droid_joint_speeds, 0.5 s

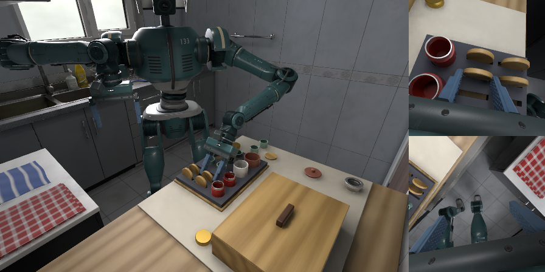R joints 104 55 -95 124 -80 91 -111, 367 -200 245, 0 0 -100, -1 -100 0, 110. L joints 64 45 -94 109 -129 37 20, 461 68 47, 37 -52 -77, -82 -57 0, 48. Torso joints 422. Base. Camera 1050 -77 534, -86 19 -48, 23 97 -3

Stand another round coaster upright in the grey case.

[0.00, 0.00, 0.00, 0.00, 0.00, 0.00, 0.00, 0.00, 0.00, 0.00, 0.00, 0.00, 0.01, 0.00, 0.00, 0.43, 0.000, 0.000, 0.000, 0.000]
